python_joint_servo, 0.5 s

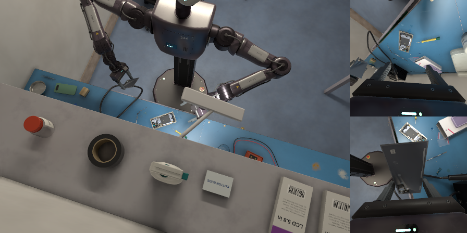R joints 39 104 -55 140 -49 7 49, 323 -264 188, 18 37 -91, 97 -19 12, 75. L joints 71 80 -84 133 -43 -2 -88, 410 138 210, 31 -57 -76, 74 65 -19, 96. Torso joints 745. Base. Camera 808 186 1459, -27 -8 -96, -29 96 0
right.servo_j([0.677, 1.823, -0.956, 2.436, -0.861, 0.117, 0.850])
right.gripper.move(0.075)
left.servo_j([1.241, 1.395, -1.465, 2.317, -0.751, -0.036, -1.527])
left.gripper.move(0.096)
torso.move(0.745)
base.move(0.000, 0.000, 0.000)

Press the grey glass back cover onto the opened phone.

right.servo_j([0.650, 1.768, -1.081, 2.427, -0.424, 0.195, 0.362])
right.gripper.move(0.073)
left.servo_j([1.069, 1.408, -1.477, 2.143, -0.365, 0.498, -1.110])
